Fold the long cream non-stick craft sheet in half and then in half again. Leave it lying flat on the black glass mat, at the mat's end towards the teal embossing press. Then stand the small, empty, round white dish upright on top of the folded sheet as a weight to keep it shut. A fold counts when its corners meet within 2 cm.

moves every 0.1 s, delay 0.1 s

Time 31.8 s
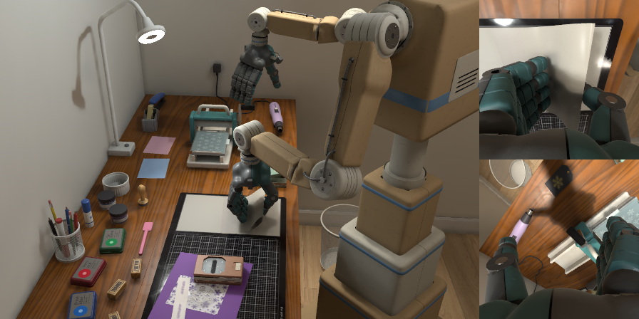C532 R518697691500600499423500436156t500404681i543593684m514593684r486593684l457593684e594626657 L510747570509600499599491492030t500528679i543472683m514472683r486472683l457472683e556675507

L500498500500500495500i500504499m500504499r500504499l500504499
Lt500498500i500503500m500503500r500503500l500503500
Lt500501501i500501500m500501500r500501500l500501500
Lt500503502i500500501m500500501r500500501l500500501
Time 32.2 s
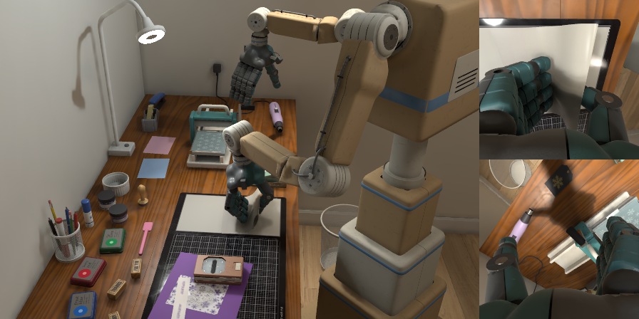C532 R518697691500600499423500436156t500404681i543593684m514593684r486593684l457593684e594627657 L509746570515599499598485492020t500521677i543476682m514476682r486476682l457476682e553674508

L501499500t500504502
L500500501500498498500t500504502
L499501501500497496500
L499501501500498493500
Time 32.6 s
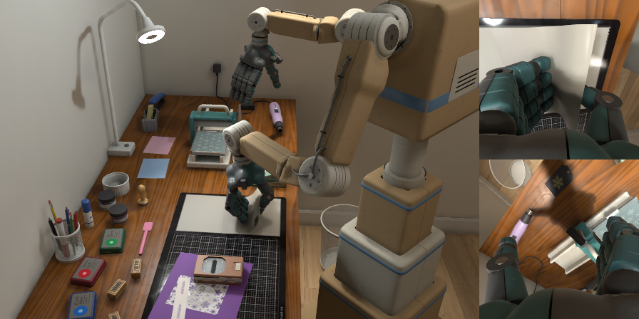C532 R519697691500600499423500436156t500404681i543593684m514593684r486593684l457593684e594626657 L509746571516599499598484493023t500524679i543476683m514476683r486476683l457476683e552674508

R503498499 L500501501500499491500t500502501
L500501501500499490500
L500501500500500490500
L500501500500500489500
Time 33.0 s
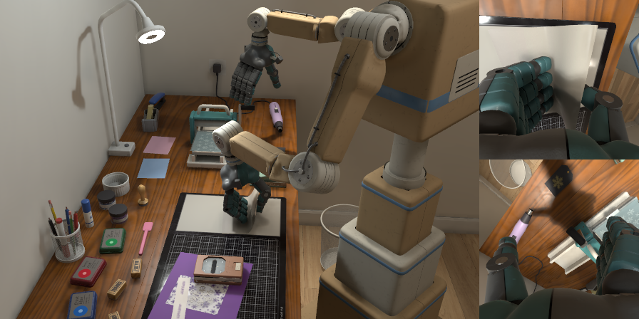C532 R518697691500600499423500436156t500404681i543593684m514593684r486593684l457593684e594626657 L508746571529596498596471495024t500526680i543477683m514477683r486477683l457477683e544672511

L499502500500499488500t500499500i500500501m500500501r500500501l500500501
L498502500500499488500t500498500i500499501m500499501r500499501l500499501
L499502500500500490500t500495499i500500501m500500501r500500501l500500501
L500502500500500492500t500492498i500501500m500501500r500501500l500501500
